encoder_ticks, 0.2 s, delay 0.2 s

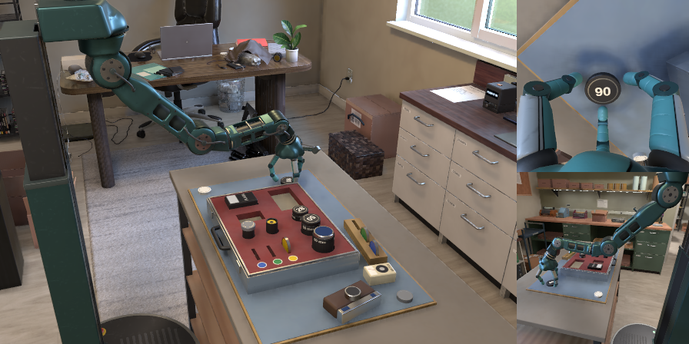R joints -6 37 60 16 -61 154, 636 88 25, -1 0 -100, -88 -48 0, 72, tips 0 -44 152, 38 22 152, -38 22 152. Torso joints 673. Base. Camera 15 -1437 885, 28 85 -45, 95 -32 -1
1977,2472,2734,2234,1353,3804,72,0,-44,152,38,22,152,-38,22,152,673,0,0,2048

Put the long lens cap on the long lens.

1977,2472,2731,2235,1355,3804,62,0,-39,152,34,20,152,-34,19,152,672,0,0,2048
